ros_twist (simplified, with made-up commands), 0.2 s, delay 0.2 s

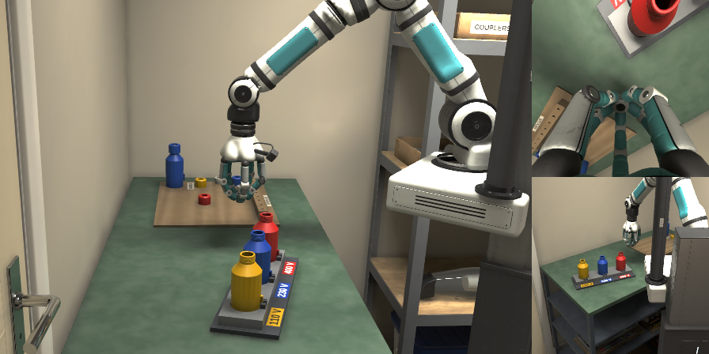R 516 271 147, 0 0 -100, 89 45 0, 20, tips 0 -17 146, 17 -6 146, 11 15 146, -11 15 146, -17 -5 146. Base. Camera -265 1391 581, 51 -81 -27, -84 -55 4

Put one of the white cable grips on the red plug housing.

twist: {linear: {x: -0.136, y: 0.074, z: 0.039}, angular: {x: 0.02, y: 0.02, z: 1.46}}
gripper: {position: 0.006}
thumb: {thumb_x: 0.000, thumb_y: 0.000, thumb_z: 0.000}
index: {index_x: 0.000, index_y: 0.000, index_z: 0.000}
middle: {middle_x: 0.000, middle_y: 0.000, middle_z: 0.000}
ring: {ring_x: 0.000, ring_y: 0.000, ring_z: 0.000}
little: {little_x: 0.000, little_y: 0.000, little_z: 0.000}
cmd_vel: {linear: {x: 0.000, y: 0.000}, angular: {z: 0.00}}
